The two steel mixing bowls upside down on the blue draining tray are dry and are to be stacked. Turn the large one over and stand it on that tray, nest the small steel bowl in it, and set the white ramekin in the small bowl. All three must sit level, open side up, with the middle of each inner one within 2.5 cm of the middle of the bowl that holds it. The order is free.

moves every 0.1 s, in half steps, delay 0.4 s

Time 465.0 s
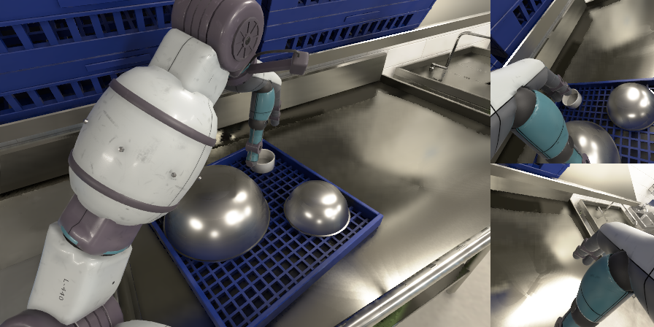C538 R629552385500600500529500596119t521486652i530630654m506630655e715539307 L505573366500600500470499404119t521514652i530370654m506370654e437596285

hold
R497502501 L496502505502502505500
R493506502499498502500 L488508510505504515500
R484512503499496502500 L477516522509508529500
R475518504501496504500 L465524532514512543500
R466524507501494504500 L453528543517516559500
R457530508500492506500 L440532549519518571500
R450534510499490508500 L435532551519522579500
R447538511499490508500 L433528550517524583500
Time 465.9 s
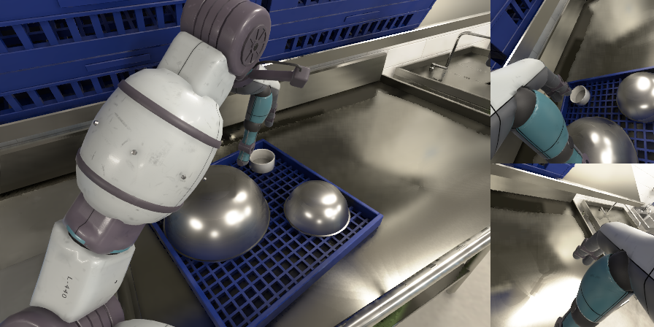C538 R627553386499600499528501596119t521486652i530630654m506630655e715540308 L501574369488599504467500406119t521514652i530370654m506370654e437596286

R443542511499488508500 L438524548515524582500e492504463
R436544511500488511500 L439520546513524581500e489502454
R432546512500488511500 L441518545513526583500e489502443
R426550512500486513500 L443516541511530582500e487516434
R421556514500484513500 L446516538510532580500e486524421
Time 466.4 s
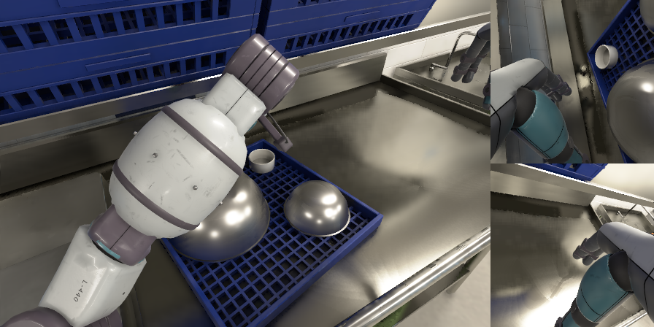C538 R614563388493600499519503598119t521486652i530630654m506630655e711545313 L481582384429565527453485413119t521514652i530370654m506370654e436597284

R416560517500484513500 L449514537512534581500
R414562516499484515500e482530521 L449514531510536580500e493524402
R411564517501484515500e464552536 L451512523508540577500
R411562517501484515500e457568542 L454506511508540577500
R409566518499482515500 L456508503506540579500e505516396
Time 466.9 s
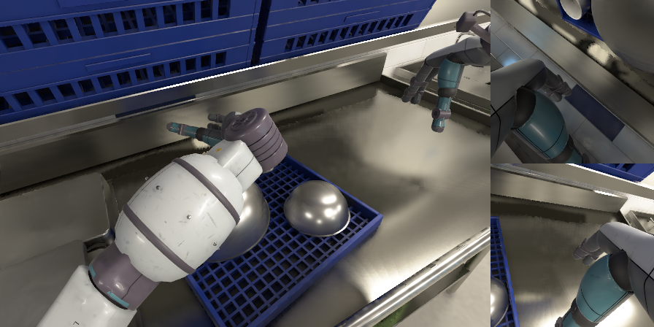C538 R593577391483598496506505600119t521486652i530630654m506630655e704554322 L465583397414498552454456423119t521514652i530370654m506370654e434600269

R413564518499482515500 L460506494504540578500e510514402
R414562516501484515500 L461508484504538578500e511490410
R418560515502486513500 L463512474501536581500e512472419
R424550515502486513500 L467514469498532582500
R429556515500486513500 L467522463496530582500
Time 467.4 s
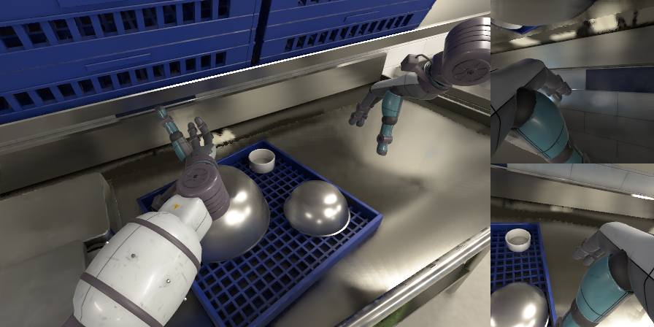C538 R568594396472595491488506599119t521486652i530630654m506630655e693568332 L454582402459445573471432433119t521514652i530370654m506370654e433605244

R431552516500488513500e461528514 L471528462494528583500
R431550514500488511500e466498507 L472534460494524583500
R436544511500488511500e467480503 L472540458494524581500e508496471
R440540513500488511500e465480502 L474546459494524581500e505528480
R442542513500490511500e462506506 L476554462494522583500e504552489
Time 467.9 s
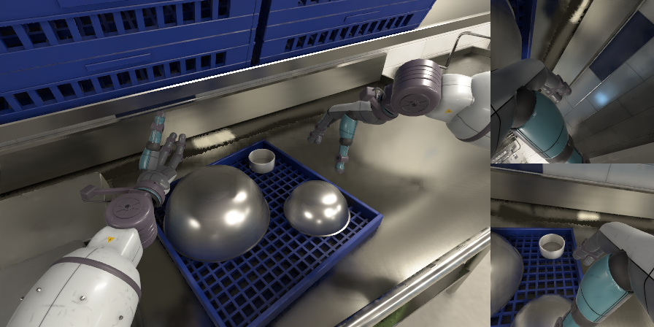C538 R546609399462592486474504596119t521486652i530630654m506630655e680583339 L448586395528442577508422438119t521514652i530370654m506370654e436598225

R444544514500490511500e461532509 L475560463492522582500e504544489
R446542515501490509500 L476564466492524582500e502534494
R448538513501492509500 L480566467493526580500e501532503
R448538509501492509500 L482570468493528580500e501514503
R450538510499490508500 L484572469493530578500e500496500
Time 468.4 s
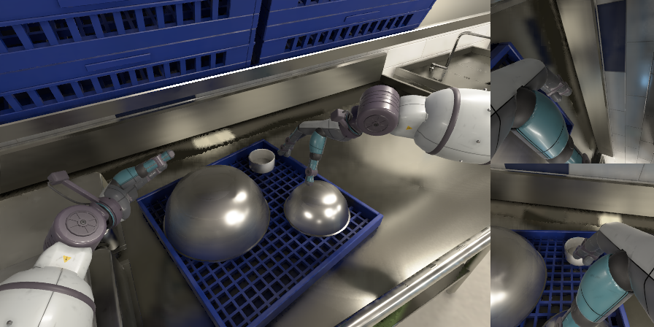C538 R528621402456588480463502593119t521486652i530630654m506630655e669581341 L444600383573489568550442436119t521514652i530370654m506370654e439601217

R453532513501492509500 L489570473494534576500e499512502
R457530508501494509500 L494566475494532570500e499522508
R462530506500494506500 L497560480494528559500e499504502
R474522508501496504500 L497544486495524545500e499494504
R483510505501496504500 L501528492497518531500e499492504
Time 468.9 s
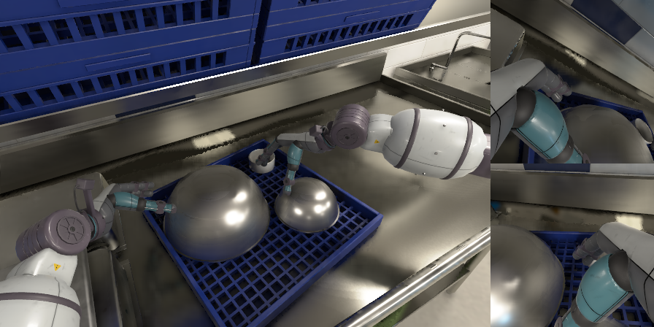C538 R513631405452584476454499589119t521486652i530630654m506630655e656594343 L439622374572551546562482424119t522514652i530370654m506370654e439606217

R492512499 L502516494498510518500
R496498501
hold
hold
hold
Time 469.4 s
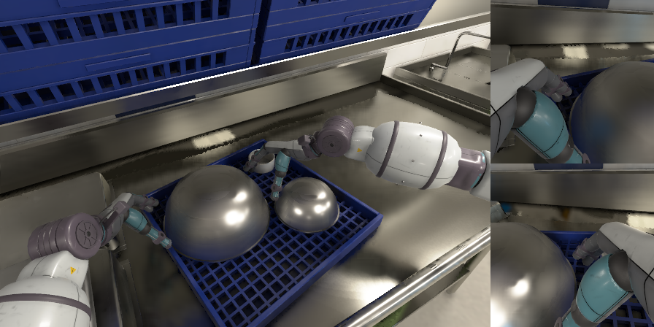C538 R505637406449582473450497586119t521486652i530630654m506630655e648602343 L437636369551581530547503412119t521514652i530370654m506370654e439608217

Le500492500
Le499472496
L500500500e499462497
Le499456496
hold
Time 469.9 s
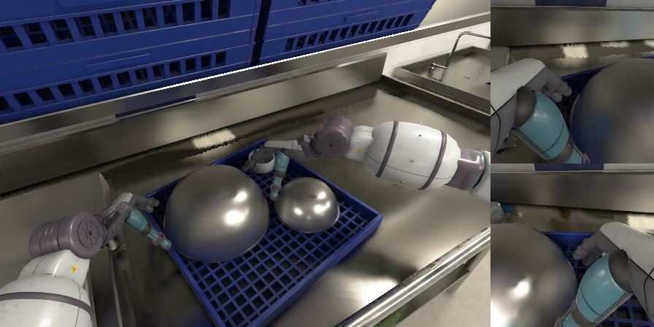C538 R505637406449582473450497586119t521486652i530630654m506630655e647602343 L437637369550582529546503411119t521514652i530370654m506370654e439608217

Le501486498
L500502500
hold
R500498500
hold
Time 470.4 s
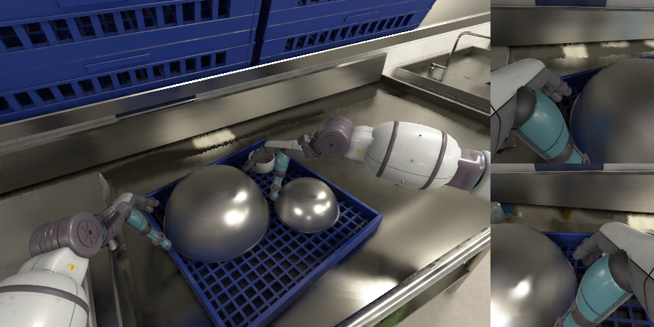C538 R505637406449582473450497586119t521486652i530630654m506630655e647602343 L437637368550582529546503411119t521514652i530370654m506370654e439599216

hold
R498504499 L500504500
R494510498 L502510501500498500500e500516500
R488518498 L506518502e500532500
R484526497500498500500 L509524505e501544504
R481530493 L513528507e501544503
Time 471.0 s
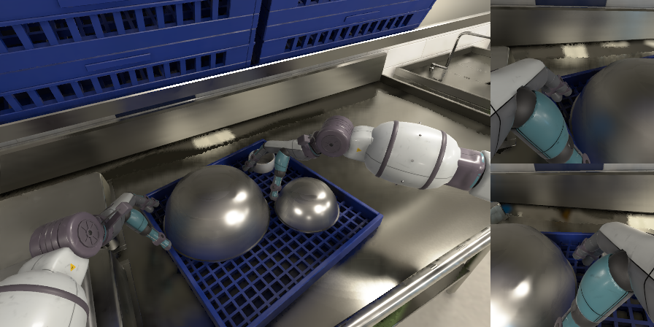C538 R505637406449582473450497586119t521486652i530630654m506630655e647602343 L437637368550582529546503411119t521514652i530370654m506370654e439598216

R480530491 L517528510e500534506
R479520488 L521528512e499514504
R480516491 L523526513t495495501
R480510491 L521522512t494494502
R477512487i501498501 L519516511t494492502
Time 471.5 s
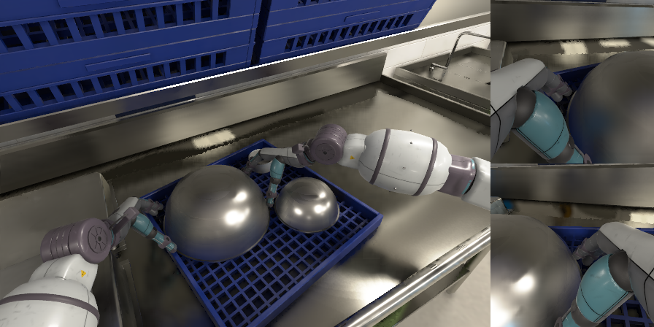C538 R501642405449582473449497586119t521486652i530630654m506630655e644605342 L439641370550582529547503412119t524517651i530370654m506370654e439607217

R475510487t504504502 L521516512t496490503i502503501
R475512487t507505502i503494502 L521518514t498489504i504504502
R476512485t509507503i504493503 L519518513t501487504i504506503
Rt511509504 L519516513502502501500t503485505i505508503
R478510484t513511505i505492503 L517514512t504483506i505510504
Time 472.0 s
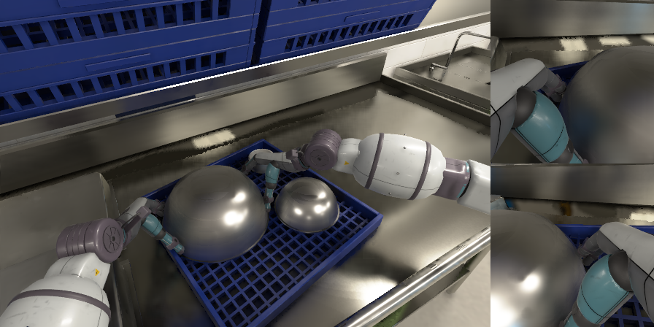C538 R498644403449582473449497586119t516482650i527634652m506630655e641605342 L443644371550582529548502412119t519520649i526367652m506370654e438608219

R478506486t514512505i505490504 L515510512t506482507i506511504
R478500486t516513505i506489504 L515504512t508479507i506511504
R478492484t517515506i506489504 L516498510t509477508i507512505
R478482484t519516506i507488504 L517488510t511475508
R478474484t520517506i507487505 L518478509t513474508i508513505
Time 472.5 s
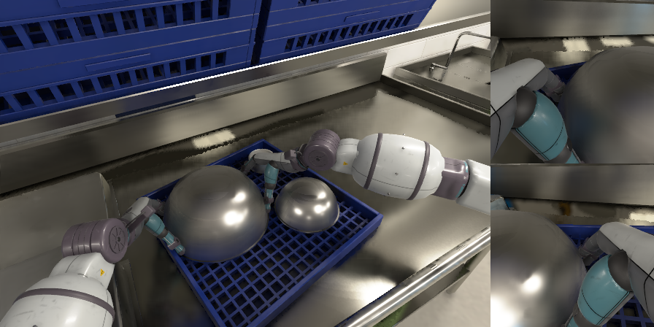C538 R498644403449582473450497586119t514480649i527634652m506630655e640605342 L444644372549582530549503413119t515522648i525366651m506370654e438607219

R481474483t521517506i508485505 L519474507t516475508i508517506
R481478481t521518506i508484506 L519478507t518475508i509519507
R481482483t522518506i508482506 L518484509t519475507i509521507
R478488484t521519506i507481506 L520488509t521474507i509523508
Rt521520505i507480506 L520492509t522475507i509525508
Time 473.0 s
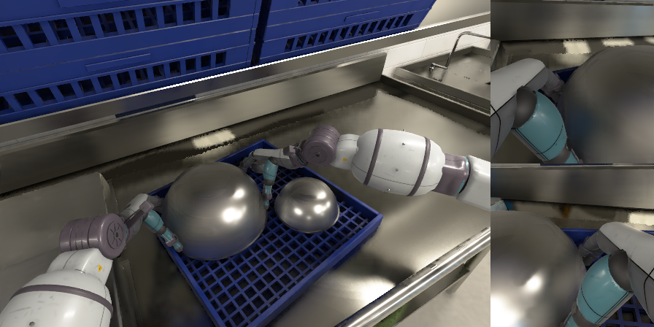C538 R497641403449582474450497586119t516482650i527636651m506630655e640603342 L443641372549582530549503413119t513518649i525363650m506370654e438607219

Rt520521506i507479507 Lt523477506i510527508
Lt524477506i509528508
R476498479t520521505i507478507 Lt524477506i509530508
Ri507478506 Lt524476506i508530508
Rt521523506i507478506 Li507531508
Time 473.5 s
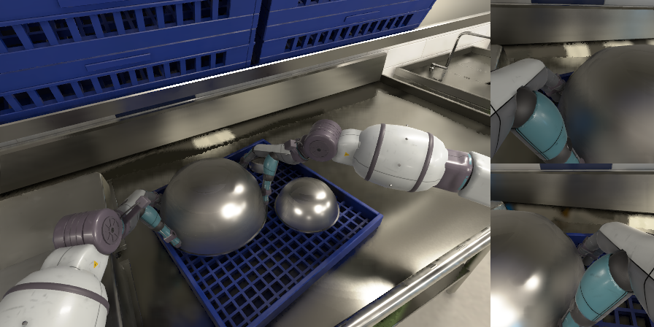C538 R498638404449582474450497586119t520482650i529635652m506630655e641601342 L443638372549582530549503413119t515516650i528363650m506370654e438607219

Rt521524506i507478506 Lt523475506i506532508
Rt521525506i507477506 Lt523474506
Rt521527506 Lt523472507i506531507
Rt521528507i507477506 Lt523470507i506531507
R475496476t521530507 L529498508t523468507
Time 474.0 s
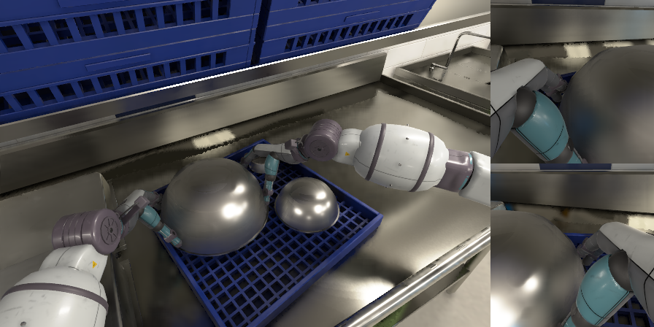C538 R498638404449582474450497586119t520480649i529632653m506630655e641601342 L443638372549582530549503413119t519520649i531366652m506370654e438607219

R478492471495500502500t521531507i507477506 L530494506498506493500t522466508
R483484464488502504500t522532507i507477506 L533486503495506485500t522465508
R490474458479504505500t522534507 L537478498492508476500t522463508
R497466450472506507500t522535508e516468502 L541470493490510469500t522462508i505530506
R502458446468508508500t522537508i508477506e523458502 L545464488486510461500
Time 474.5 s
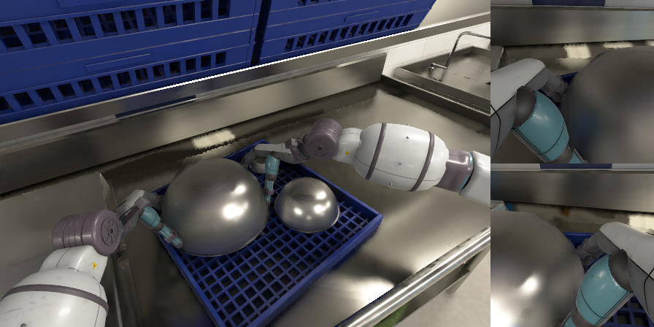C538 R498637404450582473450498586119t520479649i529631653m506630655e641601342 L443637372549582530549503413119t521522649i530370653m506370654e438607219

R506454443464508506500i508476506e523464500 L550460486485508459500
R506454443462510506500i507476506e522456499 L552462485484506456500i505531506
R505456444462510506500e524464498 L552464485482502455500i505532506
R505456444462510506500i506475506 L554464485481500457500
R502460446464510506500t522535507i505475506 L555466483481500457500
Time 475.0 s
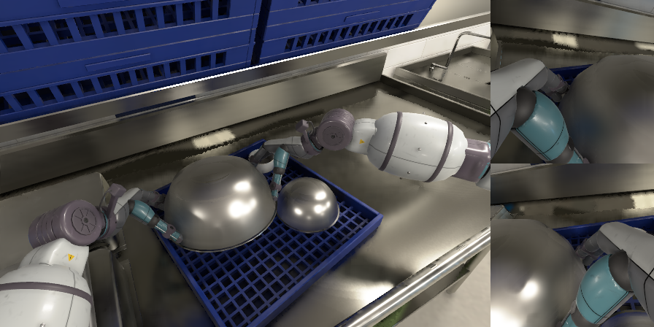C538 R504630397446574460454514588119t520480649i530631653m506630655e648595342 L446631368567571522544487411119t521520650i530369653m506370654e438610220

R502458448464512504500e518472498 L557468482481498457500
R501462449463512502500m500497501e517456495 L560470481481494459500m499502501
R501462449463512502500m500496501e517464495 L561470479478492460500t518465507e504488482
R499466451463512502500i504475505m500495501e514478497 L562472482477490462500t516465507e504486476
R499468455466514501500t518535507e514484497 L563472484479488465500t514466506m499501500e509488474
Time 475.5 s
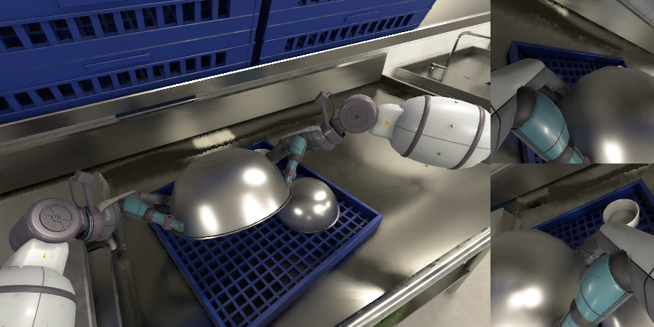C538 R513616387438553443463545581119t522481650i532630653m506633654e658589342 L454619360591540514533455417119t524519650i531371654m507368654e438611220

R497472454467516499500i503475505e516484497 L562474482478484467500t512466507i503529506e510486465
R497474454467518499500t514535507e517482495 L562476482476482466500t510466507e515478459
R497476454467518499500t512535507i501475506e517478495 L562476482475482468500t507466506i501528505m499502500
R497478456467520497500t509535507m499497501 L561478484474480472500i500526505
R496482458467522497500 L559480485473478475500t504467506e518496462
